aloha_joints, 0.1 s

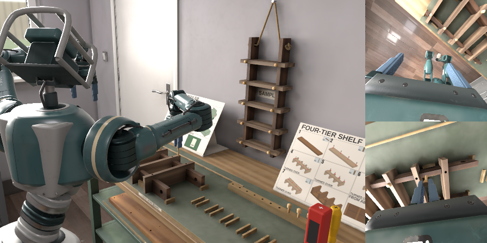R joints 97 20 -95 67 -83 90 70, 567 -116 153, 0 -1 -100, -41 -91 1, 12. L joints 148 46 -124 98 -52 98 -138, 408 254 356, 0 0 -100, 0 -100 0, 110. Torso joints 349. Base. Camera -585 -759 643, 84 45 -28, 47 -88 0
[2.589, 0.805, -2.164, 1.706, -0.904, 1.706, -2.404, 1.00, 1.692, 0.358, -1.660, 1.173, -1.453, 1.576, 1.228, 0.11, 0.349, 0.000, 0.000, 0.000]

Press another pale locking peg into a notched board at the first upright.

[2.589, 0.805, -2.163, 1.705, -0.903, 1.706, -2.403, 1.00, 1.680, 0.257, -1.657, 1.077, -1.458, 1.566, 1.232, 0.00, 0.349, 0.000, 0.000, 0.000]
